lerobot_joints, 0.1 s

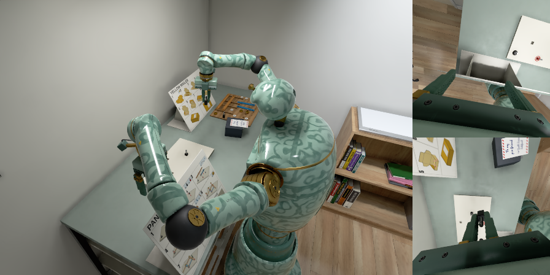R joints 135 43 -107 93 -105 120 80, 502 -245 327, 0 0 -100, -96 -28 0, 15. L joints 153 63 -117 108 164 -129 89, 417 342 345, 0 0 -100, 0 -100 0, 110. Torso joints 275. Base. Camera 45 731 937, 33 -71 -63, -90 -43 1
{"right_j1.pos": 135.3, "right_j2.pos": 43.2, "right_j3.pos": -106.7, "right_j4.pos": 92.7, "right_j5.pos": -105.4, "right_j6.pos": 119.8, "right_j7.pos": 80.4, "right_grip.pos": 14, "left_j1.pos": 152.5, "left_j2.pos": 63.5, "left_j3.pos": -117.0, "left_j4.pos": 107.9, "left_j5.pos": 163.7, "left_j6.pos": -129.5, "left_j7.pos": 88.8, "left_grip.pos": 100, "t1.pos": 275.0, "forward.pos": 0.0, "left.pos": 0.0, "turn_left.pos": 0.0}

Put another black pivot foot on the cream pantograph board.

{"right_j1.pos": 135.2, "right_j2.pos": 43.3, "right_j3.pos": -106.7, "right_j4.pos": 92.7, "right_j5.pos": -105.4, "right_j6.pos": 119.8, "right_j7.pos": 80.3, "right_grip.pos": 0, "left_j1.pos": 152.5, "left_j2.pos": 63.4, "left_j3.pos": -117.0, "left_j4.pos": 107.9, "left_j5.pos": 163.7, "left_j6.pos": -129.4, "left_j7.pos": 88.9, "left_grip.pos": 100, "t1.pos": 275.0, "forward.pos": 1.9, "left.pos": 4.6, "turn_left.pos": 0.0}
